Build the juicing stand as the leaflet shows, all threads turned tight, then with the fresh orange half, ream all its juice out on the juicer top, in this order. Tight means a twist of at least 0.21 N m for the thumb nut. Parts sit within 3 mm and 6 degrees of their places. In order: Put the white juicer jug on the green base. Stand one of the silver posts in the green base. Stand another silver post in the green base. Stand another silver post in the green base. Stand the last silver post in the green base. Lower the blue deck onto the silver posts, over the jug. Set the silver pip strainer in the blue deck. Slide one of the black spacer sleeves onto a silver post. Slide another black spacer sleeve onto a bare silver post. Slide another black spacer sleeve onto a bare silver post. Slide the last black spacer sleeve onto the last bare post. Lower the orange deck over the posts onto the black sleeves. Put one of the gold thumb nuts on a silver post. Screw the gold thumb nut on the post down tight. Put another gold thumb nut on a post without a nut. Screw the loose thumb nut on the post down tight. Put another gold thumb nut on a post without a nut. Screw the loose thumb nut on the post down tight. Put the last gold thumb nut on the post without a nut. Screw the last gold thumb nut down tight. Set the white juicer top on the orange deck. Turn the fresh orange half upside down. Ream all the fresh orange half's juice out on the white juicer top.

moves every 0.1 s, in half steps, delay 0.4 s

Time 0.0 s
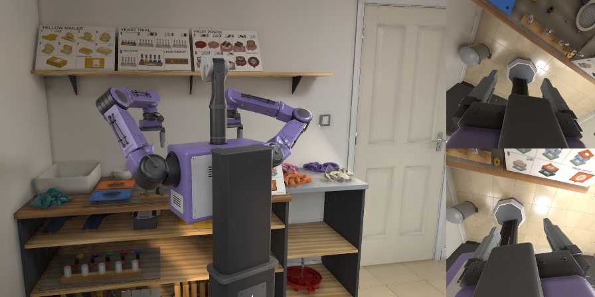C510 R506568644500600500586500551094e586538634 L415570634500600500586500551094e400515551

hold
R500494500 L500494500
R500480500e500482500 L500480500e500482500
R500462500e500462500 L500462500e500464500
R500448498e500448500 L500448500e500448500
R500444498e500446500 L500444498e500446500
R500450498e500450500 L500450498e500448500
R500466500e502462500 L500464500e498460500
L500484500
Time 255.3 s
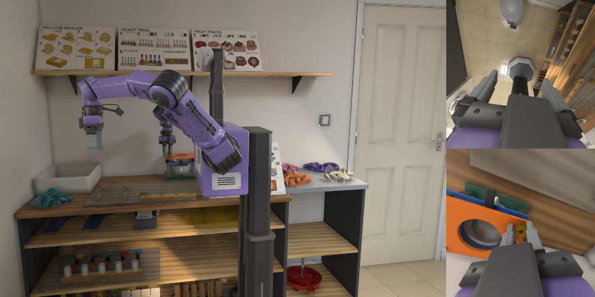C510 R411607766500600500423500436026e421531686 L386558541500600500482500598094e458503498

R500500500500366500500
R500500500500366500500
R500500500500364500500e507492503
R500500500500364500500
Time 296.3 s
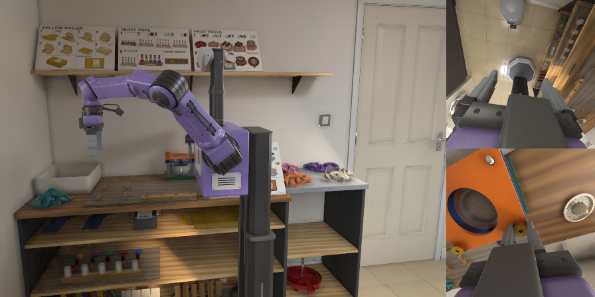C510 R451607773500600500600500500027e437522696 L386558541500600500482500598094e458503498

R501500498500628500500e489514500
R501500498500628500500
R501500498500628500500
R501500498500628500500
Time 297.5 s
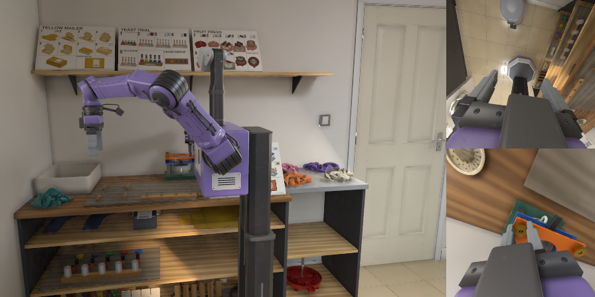C510 R451607773500600500423500436027e432528695 L386558541500600500482500598094e458503498

hold
R501500498500458500510
R501500498500414500500
R500498500500382500500e504494500
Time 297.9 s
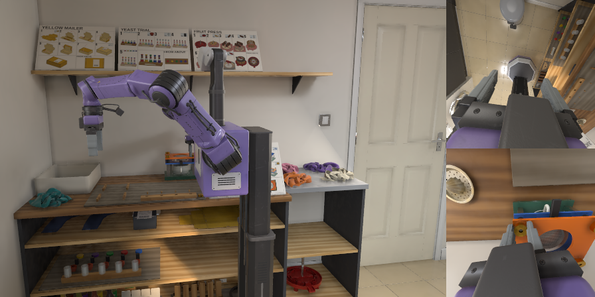C510 R451607773500600500405500468027e432528695 L386558541500600500482500598094e458503498

R500498500500374500500
R500500500500372500500
R500500500500372500500e504494500
R500500500500372500500
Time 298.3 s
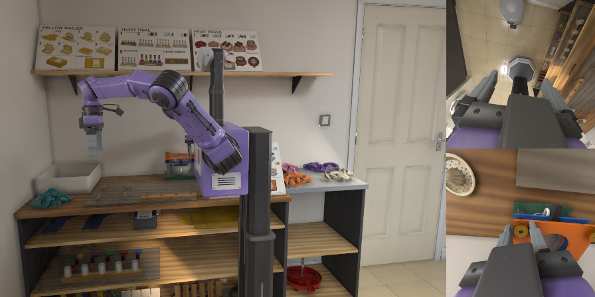C510 R451607773500600500410500456037e432528695 L386558541500600500482500598094e458503498

R500498500500374500500
R500498500500374500500e506492500
R500500500500372500500
R500500500500372500500
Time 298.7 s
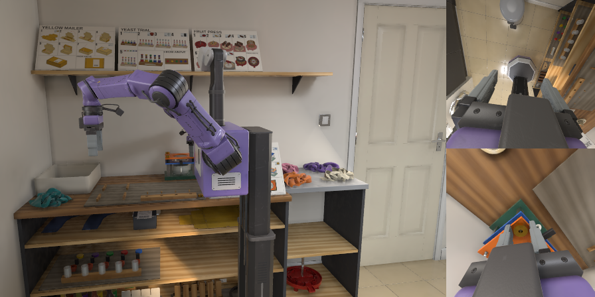C510 R451607773500600500475500403037e433527695 L386558541500600500482500598094e458503498

R500500500500372500500
R500498500500374500500e510490502
R500500500500374500500
R500500500500372500500
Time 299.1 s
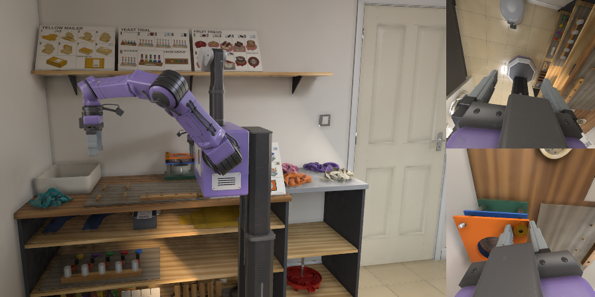C510 R451607773500600500550500414037e434525695 L386558541500600500482500598094e458503498

R500500500500372500500e512490503
R500500500501372498500
R501500498501374498500
R501500498500374500500
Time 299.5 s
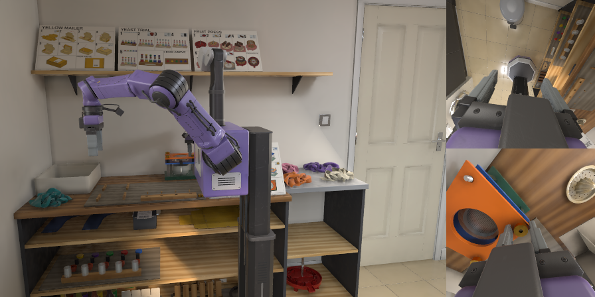C510 R451607773500600501594500465037e436523696 L386558541500600500482500598094e458503498

R501498498498372499500
R500498500500372500500e520488504
R500498500500380500500
R500500500500416500500
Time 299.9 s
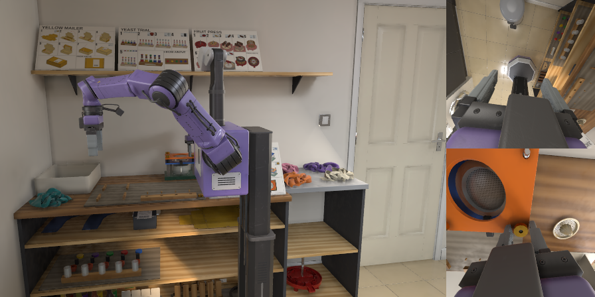C510 R451607773500600501587500550037e439521696 L386558541500600500482500598094e458503498

R500500500500464500479
R500500500500528500500
R500500500500580500500
R500500500501610498500
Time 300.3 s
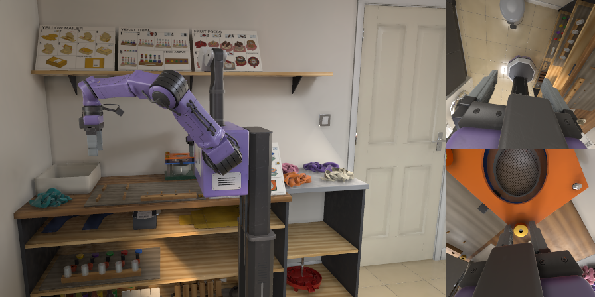C510 R451607773499600500527500596037e443518697 L386558541500600500482500598094e458503498

R500500500501620498500e474516496
R500500500500622500500
R500500500500622500500
R500500500500620500500
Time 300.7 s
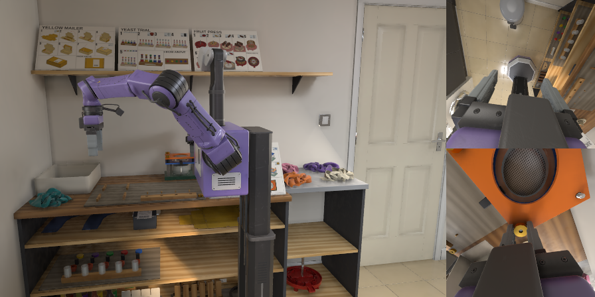C510 R451607773499600500529500596027e443518697 L386558541500600500482500598094e458503498

R500500500500620500500e480516496
R501500498500620500500
R501500498501622498500
R501500498501622498500
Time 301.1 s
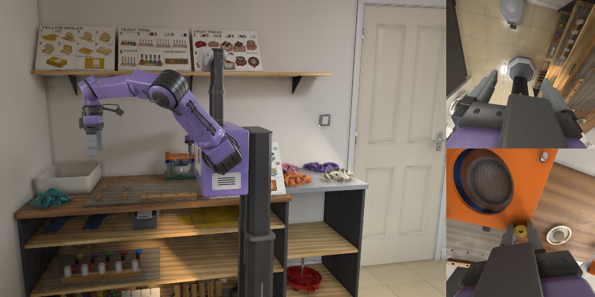C510 R451607773500600500586500551027e439521696 L386558541500600500482500598094e458503498

R501500498501622498500
R501500498500620500500e488514497
R501500498500620500500
R500500500500620500500
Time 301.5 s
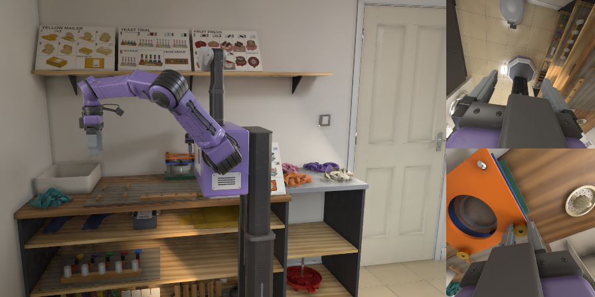C510 R451607773500600500599500489027e436523696 L386558541500600500482500598094e458503498

R500500500501622498500
R500500500500622500500e489512500
R501500498500614500500
R501500498500580500500
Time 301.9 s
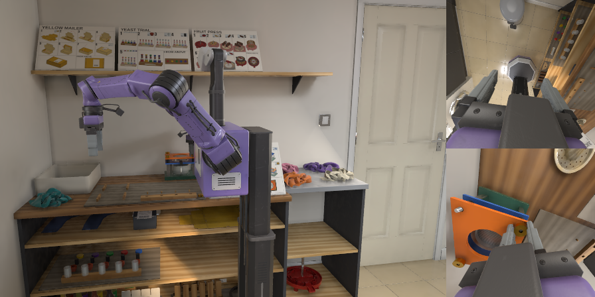C510 R451607773500600500565500424027e434525695 L386558541500600500482500598094e458503498

hold
hold
hold
hold
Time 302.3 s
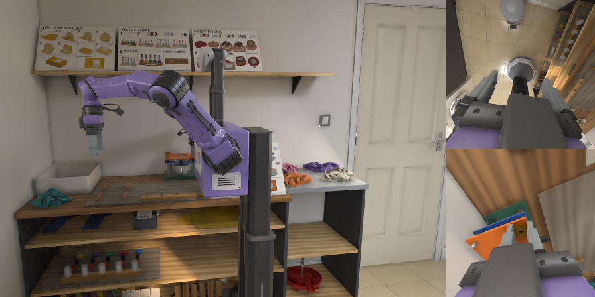C510 R451607773500600500488500401026e433527695 L386558541500600500482500598094e458503498

R501500498500542500500
R501500498500576500500
R501500498500570500500
R501500498500538500500
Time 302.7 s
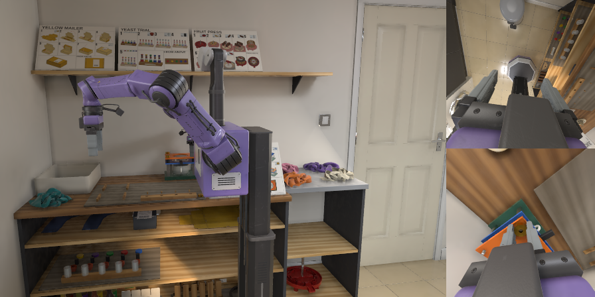C510 R451607773500600500471500404026e433527695 L386558541500600500482500598094e458503498

hold
hold
hold
R501500498501526498500
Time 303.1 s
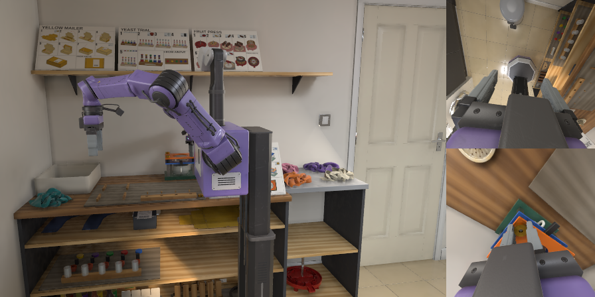C510 R451607773500600500447500415026e433527695 L386558541500600500482500598094e458503498

R501500498501548498500e494508500
R501500498500546500500
hold
hold
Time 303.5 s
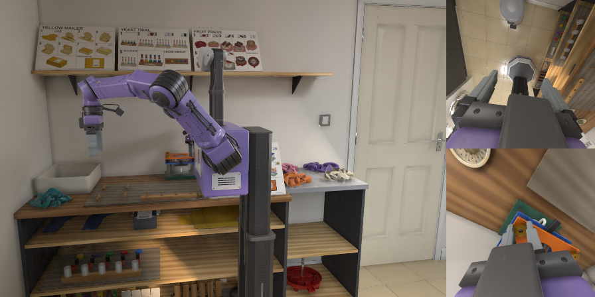C510 R451607774500600500439500421026e433527695 L386558541500600500482500598094e458503498

hold
hold
R501500498501502498511
hold
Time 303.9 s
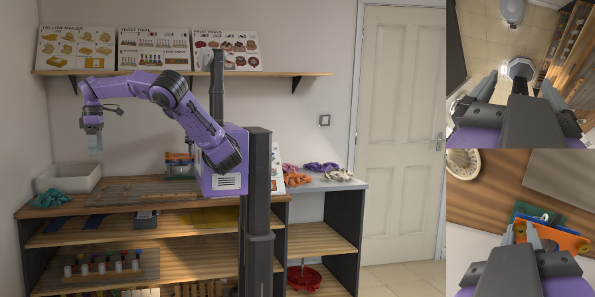C510 R451607774500600500424499436026e432528695 L386558541500600500482500598094e458503498

R501498498500502500500
R500498500
R500486500
R499466497
R487450479498496499500
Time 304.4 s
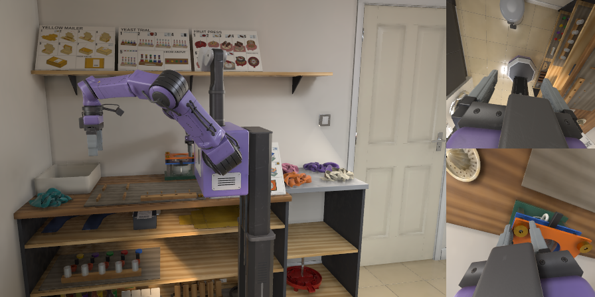C510 R451608773500600500422500437037e432528695 L386558541500600500482500598094e458503498

R469448450499492497500
R450464423497488497505e455468427
R437484407496484494500e445476414
R432502398494480493500e446486412
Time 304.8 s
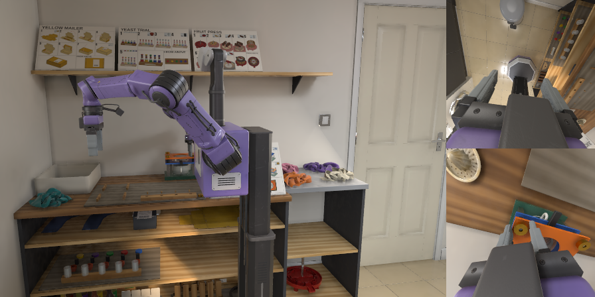C510 R451605773500600500422500438037e432527695 L386558541500600500482500598094e458503498

R432514398494476493500e450490408
R435518397494474493500e455494405
R435518397495472491500
R434518394495472491500
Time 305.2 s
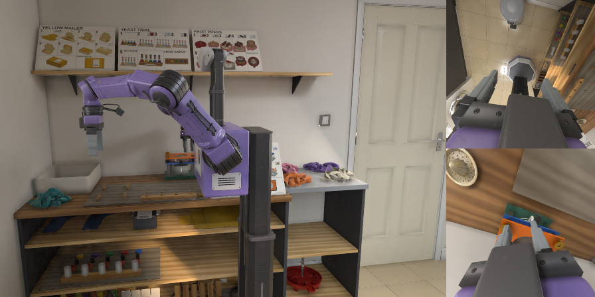C510 R445598764501600499425500434042e426521684 L386558541500600500482500598094e458503498

R433520396495472491500
R433520396495472491500
R435522397493472491500e485510407
R435522397493472491500e489512407
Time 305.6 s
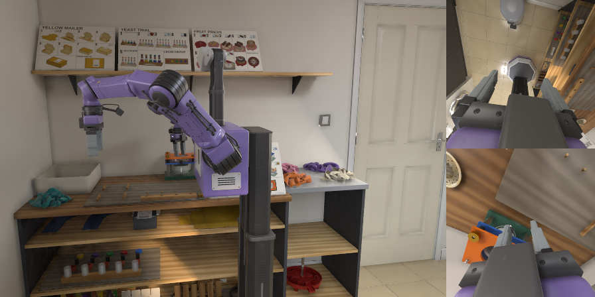C510 R432601744506600497437502422042e417520667 L386558541500600500482500598094e458503498

R433522396495472491500e494514411
R433520396495472491500e501510414
R435520397495474491500e505510420
R436520398495474491500e509512421
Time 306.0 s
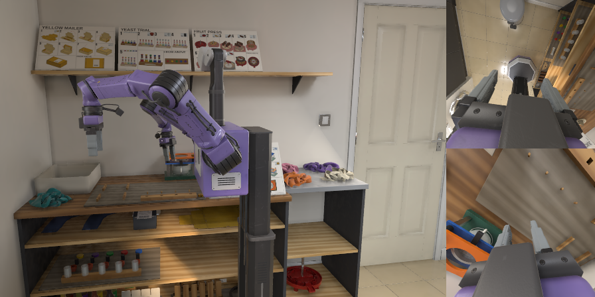C510 R420604726512599496451503413042e414520650 L386558541500600500482500598094e458503498

R436520398495474491500e510514428
R437520396495472491500
R442520396495472491500e519502443
R448522392495472491500e528482460
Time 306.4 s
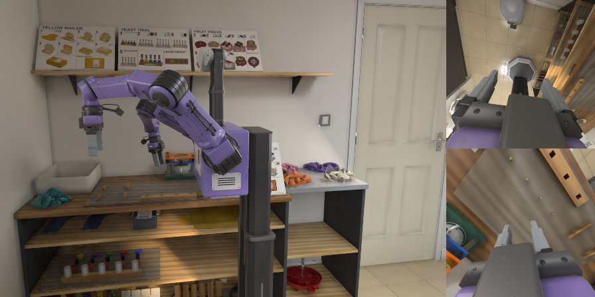C510 R408608708519598497467503406042e413522634 L386558541500600500482500598094e458503499

R455522390495474491500e532468476
R460522388497474492500e532460485
R467522387497474492500e531462489
R474524385499474493500e529466493
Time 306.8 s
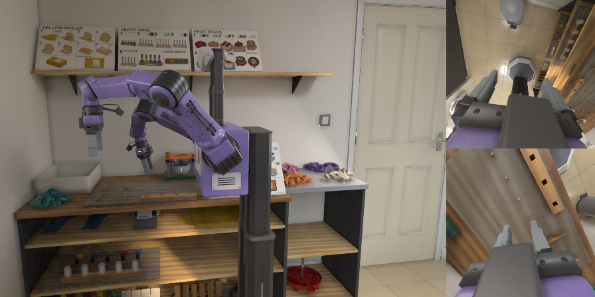C510 R397611690525597498483502401042e416524621 L386558541500600500482500598094e458503498

R484524387499476493500e525470497
R492520399500480496500e521474502
R496516420500484496500e513480505
R500510448499490497500e508488508
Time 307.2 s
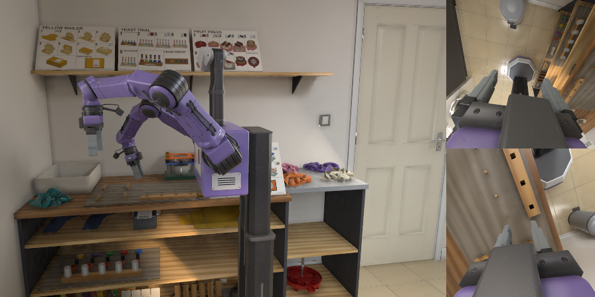C510 R390616670530595501500501400042e421519617 L386558541500600500482500598094e458503498

R500506474
hold
hold
hold
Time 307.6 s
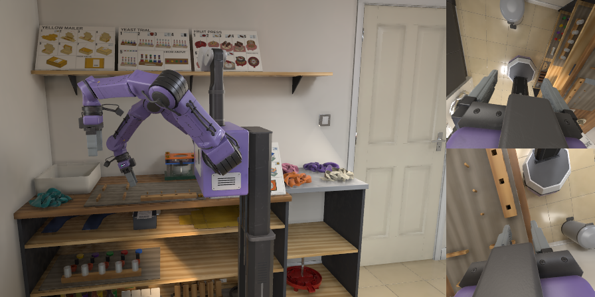C510 R388619652533594505513501401042e425514616 L386558541500600500482500598094e458503498

Re498494510
Re497488523
Re497482533
hold
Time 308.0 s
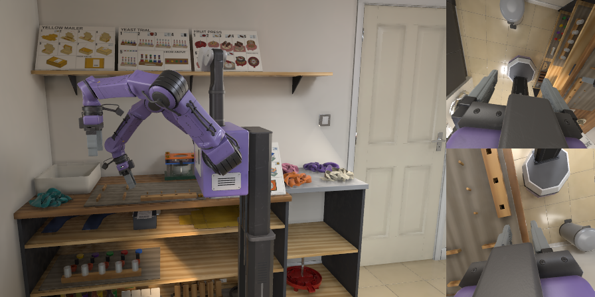C510 R388620648534594505515500401042e426513617 L386558541500600500482500598094e458503498

hold
hold
hold
B497500500
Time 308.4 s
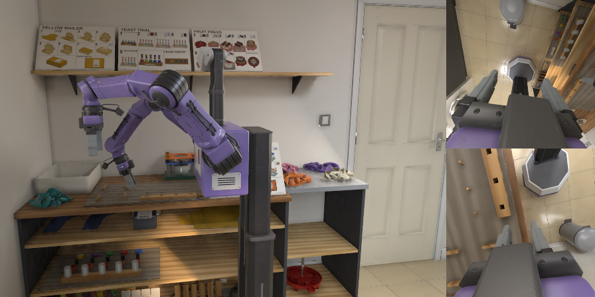C510 R388620648534594505515500401042e425512620 L386558541500600500482500598094e458503498

B489500500
B478500500
B467500501
B457500501
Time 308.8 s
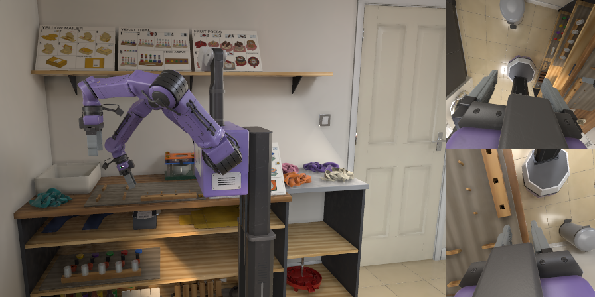C510 R388620649534594505515500401042e425511622 L386558541500600500482500598094e458503498

B448500501
B441500501
B436500500
B433500500
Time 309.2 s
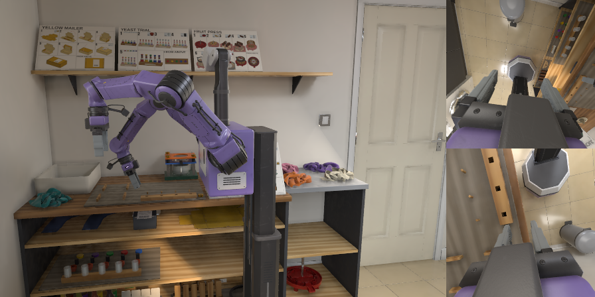C510 R395621650534594505515500401042e433511623 L393558543501600500482500598094e466503500

B432500500
B432500500
B435500499
B439500499
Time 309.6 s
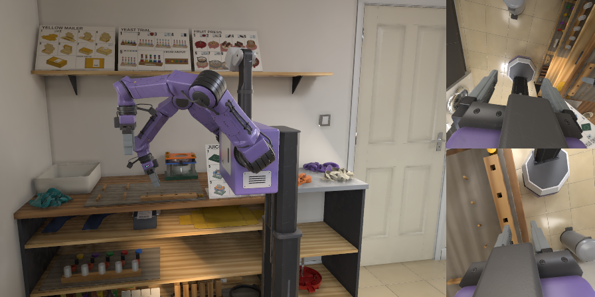C510 R420620655534594505515500401042e457511628 L418558547500600500482500598094e490503504

B446500499
B453500500
B463500500
B473500500
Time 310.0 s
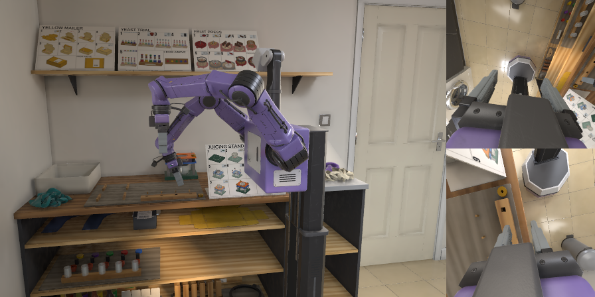C510 R448620660534594505515500401042e485511633 L446557552500600500482500598094e518503510

B485500500
hold
hold
hold
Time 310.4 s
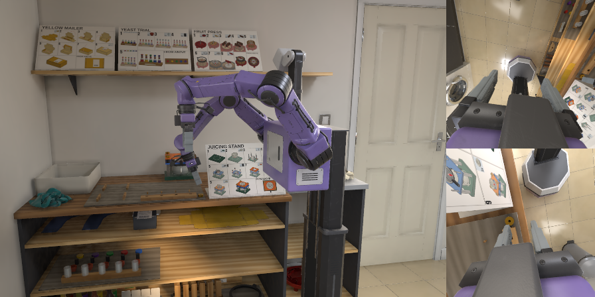C510 R469620664534594505514500401042e506511637 L467557556500600500482500598094e538503513

hold
hold
hold
hold
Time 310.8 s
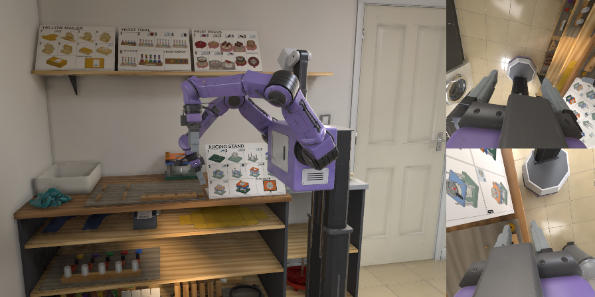C510 R472620664534594505515500401042e509511637 L470558557500600500482500598094e542503514

hold
hold
hold
hold
